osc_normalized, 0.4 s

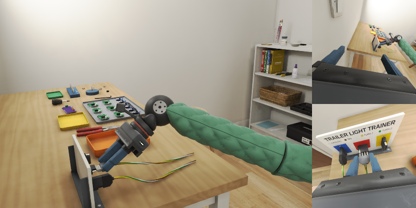R 764 -468 862, 67 45 -59, 56 -83 1, 32. L 710 74 1056, 51 -83 -22, -84 -53 4, 110. Camera 520 161 1233, 15 -94 -30, -99 -15 -3

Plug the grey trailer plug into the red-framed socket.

[0.042, 0.032, 0.004, 0.000, 0.000, 0.000, 0.99, -0.002, -0.002, 0.001, 0.000, 0.000, 0.000, -1.00]
